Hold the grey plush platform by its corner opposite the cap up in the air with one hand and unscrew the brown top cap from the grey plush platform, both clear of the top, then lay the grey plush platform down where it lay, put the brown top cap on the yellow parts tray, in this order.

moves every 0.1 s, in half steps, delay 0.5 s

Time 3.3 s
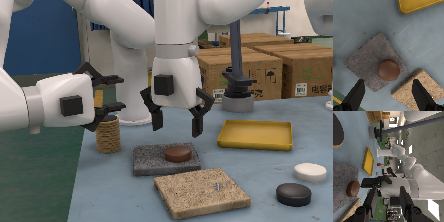C516 R471551459587500549500400500047e418487510 L501573457500600501585500448089e592490510

L500520500
hold
hold
L500498500500500500460
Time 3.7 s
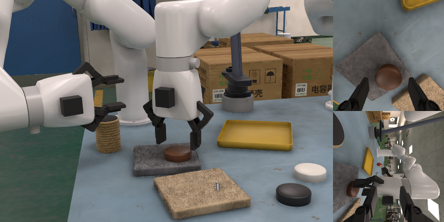C516 R471551459587500549500400500047e418487510 L501580458500600500585500448072e591492509

L500500500500500500460
L500500500500500500460
L500500500500500500460
L500500500500500500490
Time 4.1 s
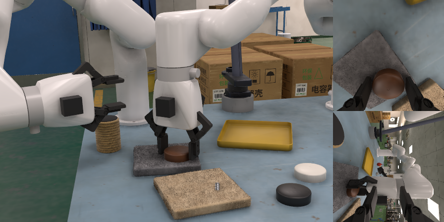C516 R471551459587500549500400500047e418487510 L501585458500600500585500448068e591493508

L500500500500500500490
L500500500500500500490
hold
hold
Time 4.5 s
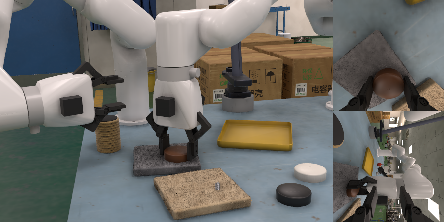C516 R471551459587500549500400500047e418487510 L501584458500600500585500448059e591493508

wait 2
L500484500
L500464500
L502434499
L508414499
L522408500
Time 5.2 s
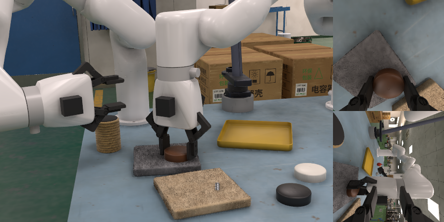C516 R471551459587500549500400500047e418487510 L501584458500600500585500448059e591493508

L530408501
L539410501502498499500
L544414502
L551426503
